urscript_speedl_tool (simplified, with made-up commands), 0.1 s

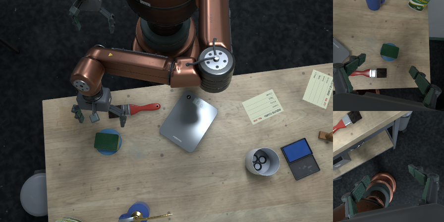R -296 1040 536, -3 96 -27, -99 0 10, 126. L -240 992 144, -4 93 -37, -99 0 10, 138. Camera 1159, -1 98 18, 100 1 0

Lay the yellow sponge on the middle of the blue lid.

halt
